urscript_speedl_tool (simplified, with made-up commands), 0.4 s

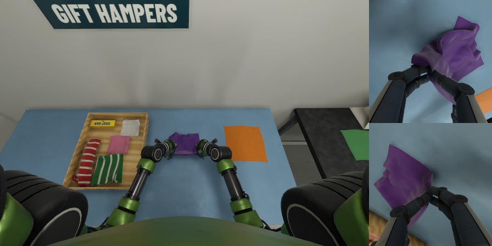R 90 883 302, -13 98 11, 63 17 -76, 0, tips 0 -7 146, 12 5 148, -12 4 147. L -72 882 301, 14 98 10, 61 -17 77, 0, tips 0 6 142, 12 -7 144, -12 -8 144. Base. Head 0 60. Camera 989, 0 87 50, 100 0 0

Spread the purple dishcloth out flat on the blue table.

right: speedl(in_tool([-0.003, 0.005, 0.003, 0.00, 0.00, 0.00]), a=5)
right: rq_move(255)
right: set_thumb([0.000, 0.000, 0.000])
right: set_index([0.000, 0.000, 0.000])
right: set_middle([0.000, 0.000, 0.000])
left: speedl(in_tool([-0.003, -0.005, 0.003, 0.00, 0.00, 0.00]), a=5)
left: rq_move(255)
left: set_thumb([0.000, 0.000, 0.000])
left: set_index([0.000, 0.000, 0.000])
left: set_middle([0.000, 0.000, 0.000])
set_base([0.000, 0.000, 0.000])
set_head([0.00, 0.00])
